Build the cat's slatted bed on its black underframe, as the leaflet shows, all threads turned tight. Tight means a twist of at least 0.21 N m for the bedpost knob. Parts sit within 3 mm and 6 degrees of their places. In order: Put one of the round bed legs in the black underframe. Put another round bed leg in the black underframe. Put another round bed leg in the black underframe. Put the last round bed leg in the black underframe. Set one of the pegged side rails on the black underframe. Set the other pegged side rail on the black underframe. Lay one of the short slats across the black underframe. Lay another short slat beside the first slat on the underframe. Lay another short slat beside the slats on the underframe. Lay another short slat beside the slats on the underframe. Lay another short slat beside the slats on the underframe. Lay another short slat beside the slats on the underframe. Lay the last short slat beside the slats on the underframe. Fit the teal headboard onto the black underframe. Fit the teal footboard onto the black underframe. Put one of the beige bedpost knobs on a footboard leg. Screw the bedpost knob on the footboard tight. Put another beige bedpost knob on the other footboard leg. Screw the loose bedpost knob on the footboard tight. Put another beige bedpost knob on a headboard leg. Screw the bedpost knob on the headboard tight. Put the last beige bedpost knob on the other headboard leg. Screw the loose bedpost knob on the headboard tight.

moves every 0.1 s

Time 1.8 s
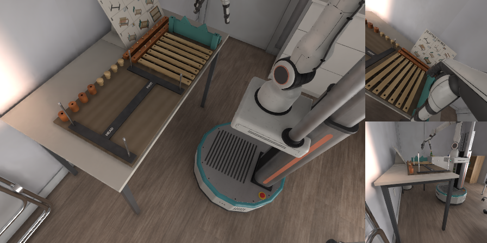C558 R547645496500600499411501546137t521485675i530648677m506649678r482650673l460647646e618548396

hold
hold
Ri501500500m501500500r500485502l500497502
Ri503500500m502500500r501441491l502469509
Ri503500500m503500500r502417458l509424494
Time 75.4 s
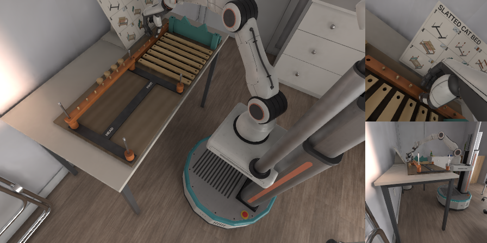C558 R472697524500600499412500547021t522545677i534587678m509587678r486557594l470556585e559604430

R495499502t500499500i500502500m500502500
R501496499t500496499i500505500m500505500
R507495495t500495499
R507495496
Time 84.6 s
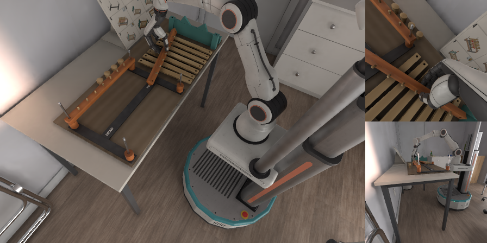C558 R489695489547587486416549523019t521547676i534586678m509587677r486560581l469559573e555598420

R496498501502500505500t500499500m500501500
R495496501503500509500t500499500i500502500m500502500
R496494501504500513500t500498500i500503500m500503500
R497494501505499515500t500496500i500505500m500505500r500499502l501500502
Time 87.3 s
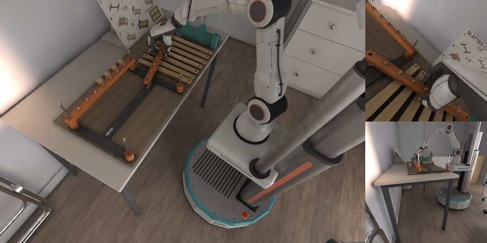C558 R485697484501600499403501525029t521542676i534591678m509591678r486557594l470555585e572584408

Rt500499500i500499500m499500500
Rt501511497i499495498m499495498r500500498l500500498
Rt503524492i498489496m499489495r500500496l501500496
Rt504534488i497484495m500484493r500500496
Rr500500496l501501496
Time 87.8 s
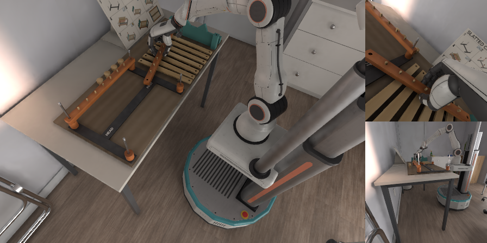C558 R485698484500600499403501525024t521544676i533589677m509590677r486557590l470555581e572584408

Ri498484495r500500496l501501496
Rt503531489r500500496
Rr499501496l500501497
R500497499r499501496l500501497
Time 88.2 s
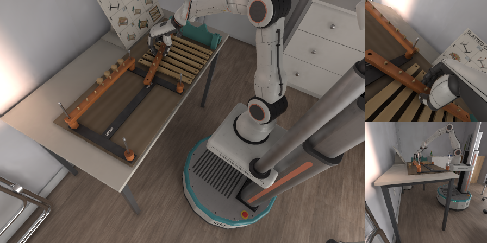C558 R485697484500600499403501525024t521544676i534589678m510590677r486557585l470557577e572584408

R501489496
R501481492r500501497l500501497
R501478480500501500500
R500479467500503500500
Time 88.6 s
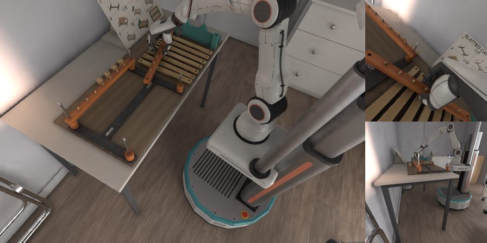C558 R485692480500600499403501526024t521544676i534589678m510590677r486558581l469558573e575581403

R500479456500503500500r499502498l500501499
R500479451500503500500
R500480450499503500500
R499480449499503500500r500502499
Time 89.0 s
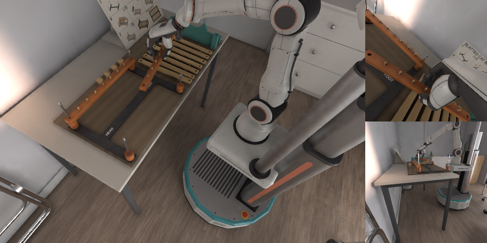C558 R486683460500600500405500531024t521544676i534589678m510590677r485559580l469559572e584575387

R500480450499503499500
R500480450499503499500
R500480450499503500500
R500480451499503500500
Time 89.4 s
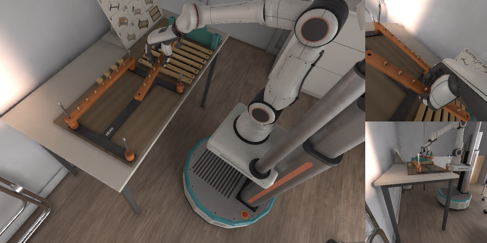C558 R486675439500600500407500536024t521544676i534589678m510590677r486561579l469559572e597573374

R500479450499503500500
R499479450499503499500
R499480451499502499500
R500480451499502499500
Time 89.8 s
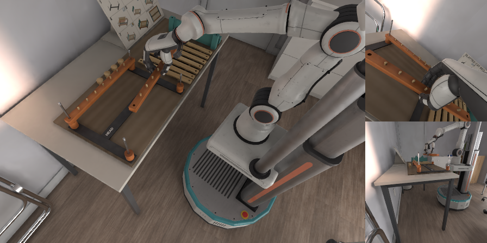C558 R487666417500600500408499540024t521544676i534589678m510590677r486561579l469559572e611575368

R500480450499503500500
R499480451499503500500
R499480451498503499500
R500481451498503499500
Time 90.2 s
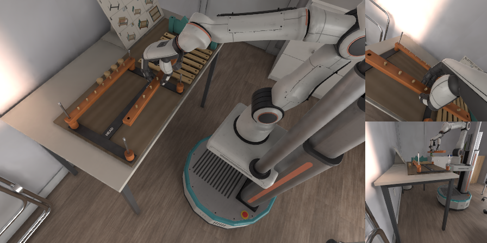C558 R487658396499600501411499545024t521544676i534589678m510590677r486561579l469559572e621577371

R500483457499502499500
R500487466499502499500
R499497478
R499505488
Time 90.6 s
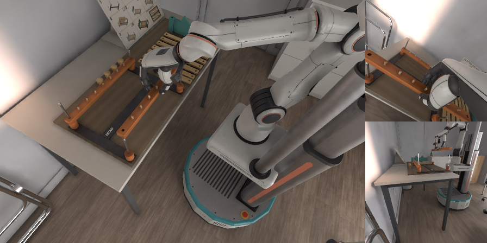C558 R488653381499600501412499548024t521544676i534589678m510590677r486561579l469559572e622577376

R500506495
hold
hold
hold
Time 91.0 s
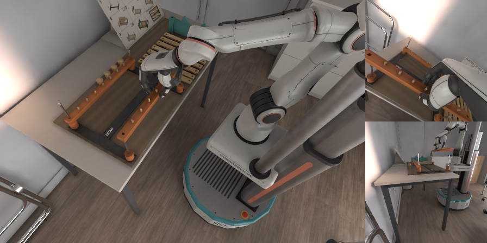C558 R488655379500600500412500548024t521544676i534589678m510590677r486561579l469559572e622577376

hold
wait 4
R501499502
hold
hold
